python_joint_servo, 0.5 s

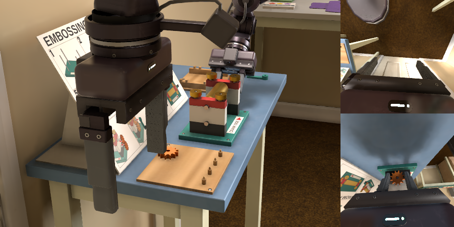R joints 77 56 -103 63 -56 48 14, 528 -304 41, 0 70 -71, -100 0 0, 40. L joints -19 125 12 105 -71 29 120, 433 419 243, 0 0 -100, 0 100 0, 110. Torso joints 727. Base. Camera 239 812 484, 34 -86 -39, -93 -35 -2
right.servo_j([1.350, 0.970, -1.803, 1.103, -0.971, 0.833, 0.242])
right.gripper.move(0.040)
left.servo_j([-0.324, 2.187, 0.217, 1.834, -1.238, 0.514, 2.092])
left.gripper.move(0.110)
torso.move(0.727)
base.move(0.000, 0.000, 0.000)

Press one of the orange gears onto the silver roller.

right.servo_j([1.344, 0.970, -1.790, 1.120, -0.965, 0.817, 0.258])
right.gripper.move(0.030)
left.servo_j([-0.324, 2.187, 0.216, 1.833, -1.238, 0.514, 2.091])
